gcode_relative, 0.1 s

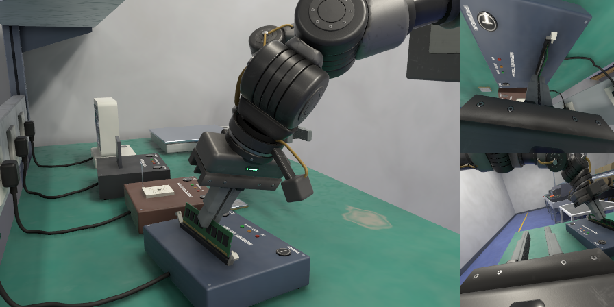R 551 2 149, -1 100 0, 100 1 0, 30. L 778 166 86, 27 -45 -85, 96 16 22, 2. Camera 945 666 294, -36 -91 -23, -93 37 -1

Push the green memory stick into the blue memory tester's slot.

T2 G91 G1 X0.0 Y0.1 Z-1.0 A-0.5 B0.1 C0.0 S0.1
